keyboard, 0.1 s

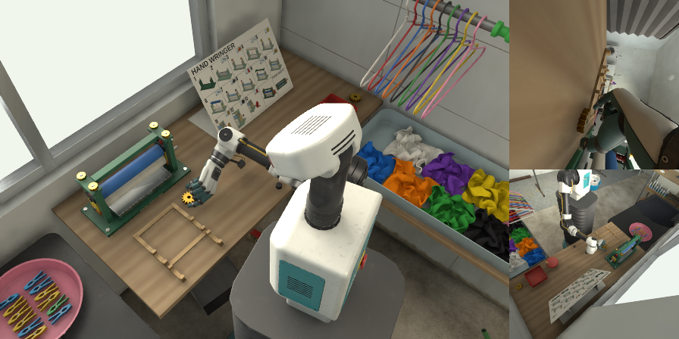R -215 1230 871, -83 54 -15, 18 0 -98, 41, tips 15 8 125, 15 85 126, 6 43 74, -10 40 66, -21 39 60. Base. Camera 1255, 0 78 62, 100 0 0

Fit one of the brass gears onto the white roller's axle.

> f3
